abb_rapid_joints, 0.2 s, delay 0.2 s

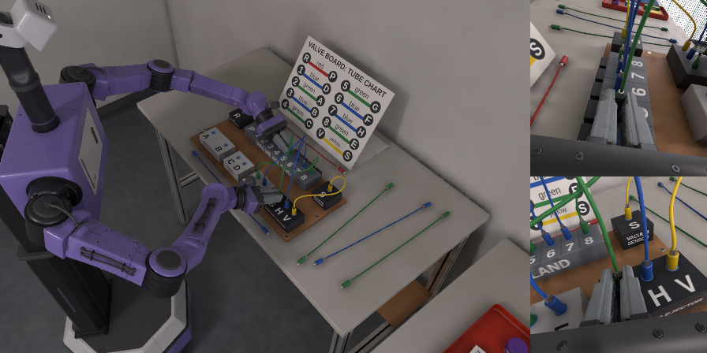R joints 73 32 78 99 -19 62 79, 632 -36 892, 89 23 -39, 26 -97 0, 11. L joints 64 38 99 55 143 47 -105, 703 163 889, 46 -81 -35, -87 -49 0, 11. Torso joints 753. Base. Camera 494 -939 2045, 7 65 -76, 99 -13 -2
T_ROB_R: MoveAbsJ [73.1,31.7,77.8,98.5,-19.5,61.9,78.9], vmax, fine, tool0;
T_ROB_R: g_MoveTo 11.5;
T_ROB_L: MoveAbsJ [64.4,38.0,99.2,55.5,143.0,46.8,-104.9], vmax, fine, tool0;
T_ROB_L: g_MoveTo 11.5;
Set_torso [753.3];
Set_base [0.0,0.0,0.0];

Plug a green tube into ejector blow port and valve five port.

T_ROB_R: MoveAbsJ [72.9,31.6,77.8,98.3,-20.1,61.9,79.2], vmax, fine, tool0;
T_ROB_R: g_MoveTo 23.5;
T_ROB_L: MoveAbsJ [64.3,38.2,99.2,55.8,143.1,46.5,-104.8], vmax, fine, tool0;
T_ROB_L: g_MoveTo 0.4;
Set_torso [754.2];
